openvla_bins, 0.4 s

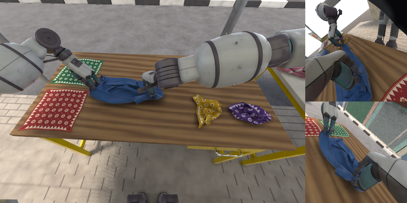R -12 -43 617, 0 56 83, -38 -76 52, 0, tips 22 51 151, 30 70 154, 6 65 152. L -339 -86 661, 0 56 83, -96 -24 16, 0, tips 23 -52 150, 31 -70 154, 7 -66 152. Base. Head 0 56. Camera 1407, 0 -56 -83

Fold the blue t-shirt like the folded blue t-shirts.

138 87 109 128 138 140 0 128 128 128 128 128 128 128 128 128 131 98 105 128 111 104 0 128 128 128 128 128 128 128 128 128 128 128 128 128 128
